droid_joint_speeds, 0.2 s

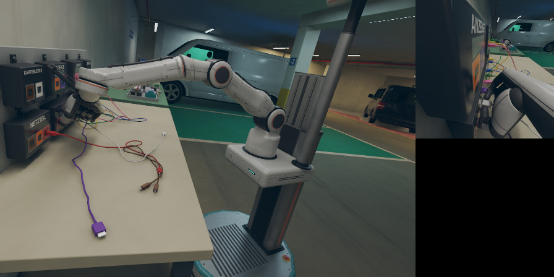R joints 2 59 49 -80 84 117, 867 -228 908, 46 -30 -83, -41 -91 10, 7, tips 22 46 154, 25 85 156, 9 64 89, -14 61 80, -31 59 72. Torso joints 448. Base. Camera 821 722 1210, -50 -81 -31, -86 47 18

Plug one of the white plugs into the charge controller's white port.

[-0.01, 0.01, -0.01, -0.03, 0.02, 0.00, 0.90, 0.005, 0.003, 0.004, -0.001, 0.016, 0.003, 0.000, 0.000, 0.025, 0.000, -0.011, 0.032, 0.005, -0.011, 0.027, 0.000, 0.000, 0.000, 0.00]
